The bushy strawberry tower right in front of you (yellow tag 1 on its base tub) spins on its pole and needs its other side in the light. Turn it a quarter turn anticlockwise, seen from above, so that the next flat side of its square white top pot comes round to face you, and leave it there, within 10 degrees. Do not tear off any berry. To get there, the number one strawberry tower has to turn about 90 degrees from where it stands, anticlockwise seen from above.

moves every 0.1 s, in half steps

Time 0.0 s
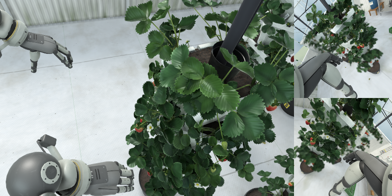C555 R492630278500600500596500529081t513490603i518589604m503590605r489590602l476588586e474596192 L445621354500600500405500470080t513510603i518411604m503411605r489410602l476412586e362626355

Lt503500500i500497499m500497500r500498499l500499500
Lt520488500i501490496m500485496r498484493l497493495
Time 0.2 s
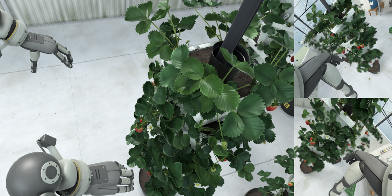C555 R492630278500600500596500529081t513490603i518589604m503590605r489590602l476588586e474596192 L445621354500600500405500470080t513510603i518410604m503410605r489410602l476412586e362626355

Lt521479501i502493497m500482494r497483492l496495497
Lt516465499i502493496m500482492r497483491l495495497
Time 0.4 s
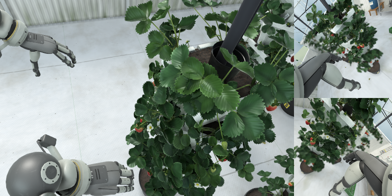C555 R492630278500600500596500529081t513490603i518589604m503590605r489590602l476588586e474596192 L445621354500600500405500470080t531496604i519404601m503395601r487395595l474408583e362626355

Lt508460494i502493496m500483490r498485488l496495496
Lt503458487i501493496m500487492r498486488l497495496
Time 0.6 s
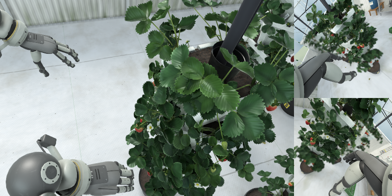C555 R492629278500600500596500529081t513490603i518589604m503590605r489590602l476588586e474596192 L445621354500600500404500470069t535477603i520403601m503387597r486388591l472406582e362626355

Lt499461479i501493496m500491495r499490491l498495496
Lt497468477i501493496m500494497l498496495
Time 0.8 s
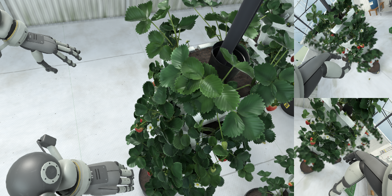C555 R492629278500600500596500529081t513490603i518589604m503590605r489590602l476588586e474596192 L445621354500600500404500470044t535445589i520398598m503379592r485378582l470403579e362626355

Lt496479479i501493495m500495496l499496495
Lt499490486i501493495m501494495l499496495
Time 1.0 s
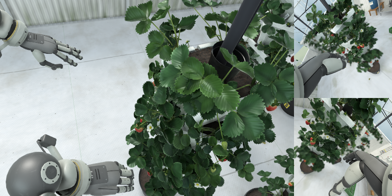C555 R492629278500600500596500529081t513490603i518589604m503590605r489590602l476588586e474596192 L445621354500600500404500470034t534432576i521395596m503376590r485378582l470402577e362626355

Lt505495489i501494495m501495495l499496495
Lt509496490i501494495l498496495
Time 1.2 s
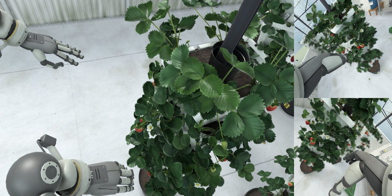C555 R492629278500600500596500529081t513490603i518589604m503590605r489590602l476588586e474596192 L445621354500600500404500470035t536430571i521392594m504373587r485378582l469401576e362626355

Lt508496491i500494495l498496495
Lt506496492i500494495l498496495
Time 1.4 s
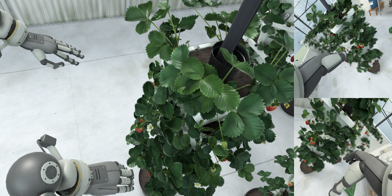C555 R492630278500600500596500529081t513490603i518589604m503590605r489590602l476588586e474596192 L445621354500600500404500470034t543427564i521389591m504372586r485378582l468399575e362626355

R501500494 L505500505500502498500t504497493i500494494l499496495
R504500486 L516502512501504496500t502498495i501494494
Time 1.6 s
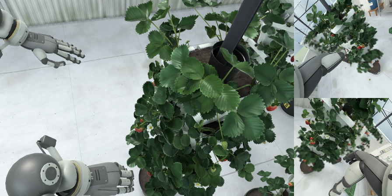C555 R492630277500600500596500529081t513490603i518589604m503590605r489590602l476588586e474596191 L446621355501600500404501471033t546425559i521386589m504372585r485378582l468397573e362627355

R510500475 L535506523499510494500t501499497i501494494
R514500460 L557508536499516490500i501495494
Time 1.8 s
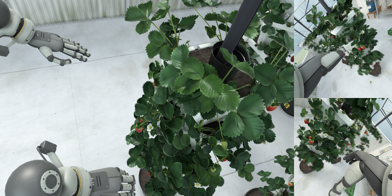C555 R493629274500600500596500529081t513490603i518589604m503590605r489590602l476588586e475596188 L450622358504600499403503476035t546424558i522382585m504372585r485378582l468397572e363626355

R517500448 L574512545502520486500i500496495
R519500438 L584514548503522482500i500497496
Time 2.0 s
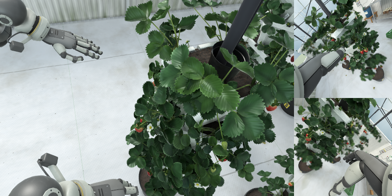C555 R495629269500600500596500529081t513490603i518589604m503590605r489590602l476588586e475597183 L457623362508600500402507482035t546424558i522382584m504372585r485378582l468397572e366625356

R520500432 L586516549501524480500i500496495
R522500428 L588516547501522480500
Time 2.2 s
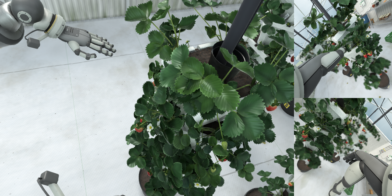C555 R498629260500600500596500529081t513490603i518589604m503590605r489590602l476588586e476599176 L469625369517599498402516493035t546424557i522380582m504372585r485378582l468396572e371623356

R524500429e495514435 L589514545503520478500
R522500430 L587510545503520476500
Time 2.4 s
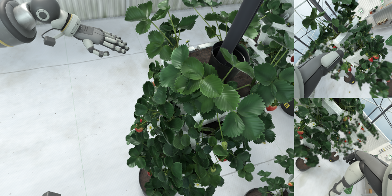C555 R500630252500600500596500529081t513490603i518589604m503590605r489590602l476588586e476601168 L480626373525597498403525501036t546424557i522379581m504372585r485378582l468396571e377622357

R519500438 L577508541501520478500
R517500448 L564506535501516482500
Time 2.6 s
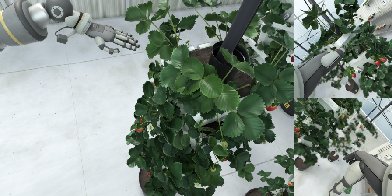C555 R502630245500600500596500529081t513490603i518589604m503590605r489590602l476588586e475603161 L488627378532595496406532508036t546424557i522379581m504372585r485378582l468396571e384621357

R514500460 L547506527502510486500
R508500471 L528502516501506490500
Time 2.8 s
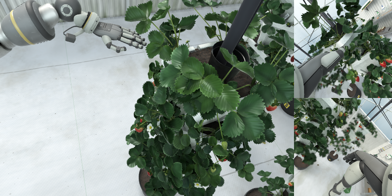C555 R504630241500600500596500529081t513490603i518589604m503590605r489590602l476588586e475605157 L493628380536593495407536511036t546424557i522379581m504372585r485378582l468396571e389621357

R502498484 L513500508501504494500i500499499
hold
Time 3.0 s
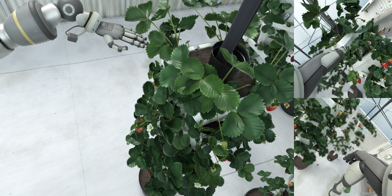C555 R504629240500600500596500529081t513490603i518589604m503590605r489590602l476588586e475606156 L494627381537593495408538513036t546424557i522378581m504372585r485378582l468396571e391622357

hold
Li500501500
hold
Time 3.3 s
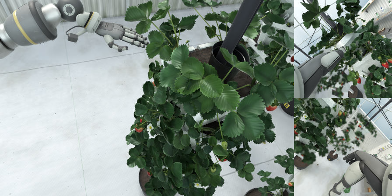C555 R504629240500600500596500529081t513490603i518589604m503590605r489590602l476588586e475606155 L494627381537593495408538513036t546424557i522378580m504372585r485378582l468396571e391622357

L506500499i500501501
L514500498
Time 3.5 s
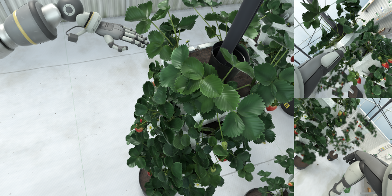C555 R504629240500600500596500529081t513490603i518589604m503590605r489590602l476588586e475606156 L494627381537593495408538513036t546424557i522379581m504372585r485378582l468396571e391622357

R502500500 L531502496
L549504495
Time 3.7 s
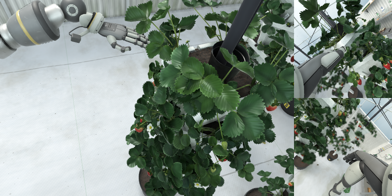C555 R504629240500600500596500529081t513490603i518589604m503590605r489590602l476588586e475606156 L497628381537593495408538512036t546424557i522379581m504372585r485378582l468396571e394621357

L558504492
L558502492
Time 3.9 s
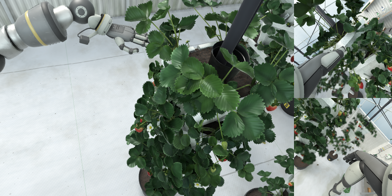C555 R504629240500600500596500529081t513490603i518589604m503590605r489590602l476588586e475606156 L502628380537593495408537513036t546424557i522379581m504372585r485378582l468396571e400619355

L550502489
L542502486
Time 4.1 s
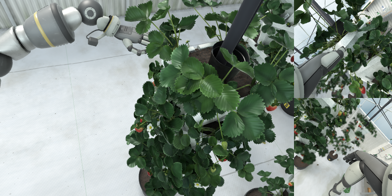C555 R504629240500600500596500529081t513490603i518589604m503590605r489590602l476588586e475606156 L510628379537593495408537513036t546424557i522379581m504372585r485378582l468396571e405619354

L531500482
L517500478e508502499
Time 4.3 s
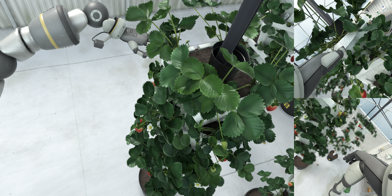C555 R504629240500600500596500529081t513490603i518589604m503590605r489590602l476588586e475606156 L513628377537593495408537513036t546424557i522379581m504372586r485378582l468396571e409618352

L501500476500498500500m499499500e487502504
L490502474500494500500e471496506
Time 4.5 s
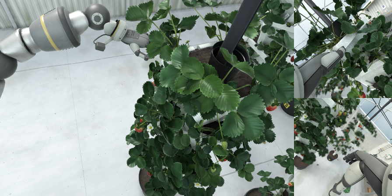C555 R504629240500600500596500529081t513490603i518589604m503590605r489590602l476588586e475606156 L514628374537593495408538512036t546424557i520379581m504371585r485378582l468396571e408618353

L486500468500494500500i504500500
L485498462500494500500i510500500
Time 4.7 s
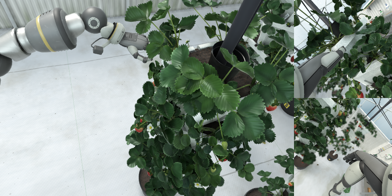C555 R504629240500600500596500529081t513490603i518589604m503590605r489590602l476588586e475606156 L512629372538593496408538508036t546424557i516380582m503371585r485378582l468396571e404618354

L483498451502494500500t499500499i513500499
L482498443502494500500i513499498
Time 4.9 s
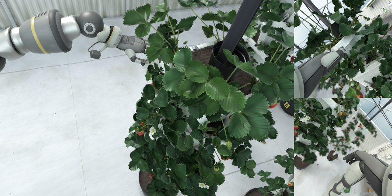C555 R504629240500600500596500529081t513490603i518589604m503590605r489590602l476588586e475606156 L510629368538592497408538504035t546423558i516380582m503371586r485378582l468396571e399616354

L485498437502494500500i514498496
L489498434502494502500t501500500i514498495
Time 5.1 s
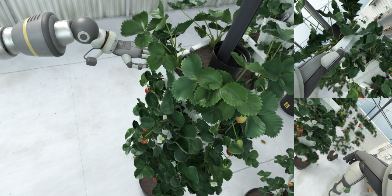C555 R504629240500600500596500529081t513490603i518589604m503590605r489590602l476588586e475606156 L509628364538592498408538502035t545424557i518380582m503371586r485378582l468396571e395614353

L493500434502494502500i514497495
L497500435504492501500i514497496
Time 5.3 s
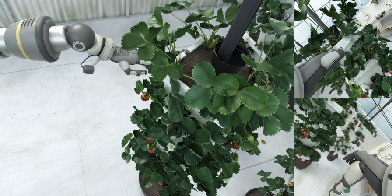C555 R504629240500600500596500529081t513490603i518589604m503590605r489590602l476588586e475606156 L507628357538593499407538498035t546424557i522381581m503371586r485378582l468396571e393611351

L501498434504492501500i511501501
L505498434502492502500i507502501
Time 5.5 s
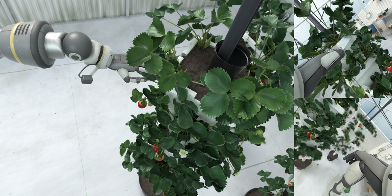C555 R504629240500600500596500529081t513490603i518589604m503590605r489590602l476588586e475606156 L507628349538592502408538494036t546424557i528379581m503371586r485378582l468396571e391606348

L507500436502492502500i501501500m500497495
L511502439502492502500i495499499m500495492e509462467
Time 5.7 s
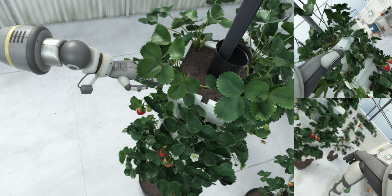C555 R504629240500600500596500529081t513490603i518589604m503590605r489590602l476588586e475606156 L508628342538593503408538490035t546424557i529381582m503371585r485378582l468396571e392601344

L514500441502490500500i488498499m500500499e516474474
L516500442500490500500i487500501m500502503e523482481
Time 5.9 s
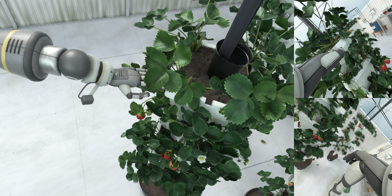C555 R504629240500600500596500529081t513490603i518589604m503590605r489590602l476588586e475606156 L509628336538592505408538487036t546424557i522381582m501369582r485378582l468396571e393598341

L521500440500490502500i490500499m504505506r500499499e528488486
L525502439502490502500i499500499m511506507r500496495e536492487
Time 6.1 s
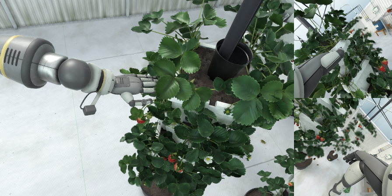C555 R504629240500600500596500529081t513490603i518589604m503590605r489590602l476588586e475606156 L510628332538592506409538483036t546424557i515380582m497370584r485378582l468396571e396596339

L530504442502492502500i507499499m514506507r500495493e544498488
L534504446502492502500i508499499m514503504r500495493e548500489
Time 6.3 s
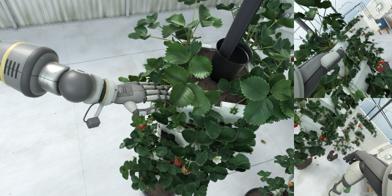C555 R503629240500600500596500529081t513490603i518589604m503590605r489590602l476588586e475606156 L513628324538592508410539478033t546424557i516380581m501376591r485376579l468396571e400596338

L537504451502492502500i506499500m514499498r499496493e552502487
L537502453502492502500m513492489r497496493e553502483
